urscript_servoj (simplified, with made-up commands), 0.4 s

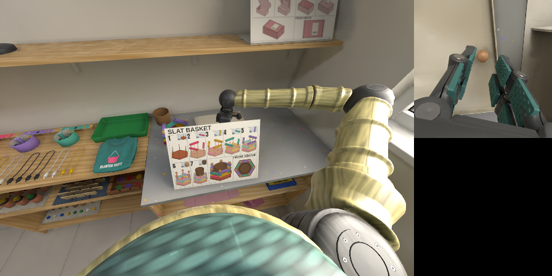R joints 102 64 70 119 -90 -79 -3, 635 -319 76, 0 0 -100, -84 55 0, 31. Torso joints 590. Base. Head -20 47. Camera 125 -28 658, 64 -23 -73, -34 -94 0
servoj([1.7804, 1.1216, 1.2137, 2.0689, -1.5707, -1.3785, -0.0594])
rq_move(184)
set_torso([0.590])
set_base([0.000, 0.000, 0.0000])
set_head([-0.3496, 0.8199])

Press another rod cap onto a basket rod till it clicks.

servoj([1.7480, 1.1128, 1.1755, 2.0580, -1.6119, -1.3246, -0.0556])
set_base([0.000, 0.000, 0.0001])
